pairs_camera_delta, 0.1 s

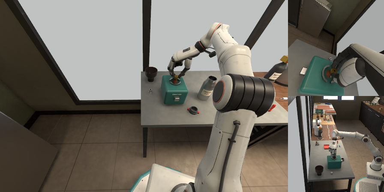R 217 -136 739, -2 69 72, -97 -19 15, 15, tips 21 49 176, 33 85 178, 9 85 178, -15 61 79, -31 60 72. Base. Camera 633, 0 -70 -72

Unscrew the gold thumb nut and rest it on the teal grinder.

position x=+0 y=-2 z=-1 rotation rx=-0.6 ry=-10.8 rz=-10.4 grip=-15 thumb thumb_x=-1 thumb_y=+9 thumb_z=-3 index index_x=-1 index_y=-5 index_z=-1 middle middle_x=+0 middle_y=-5 middle_z=-2 ring ring_x=+0 ring_y=+0 ring_z=+0 little little_x=+1 little_y=+0 little_z=+0 | base forward=+0 left=+0 turn_left=+0.0
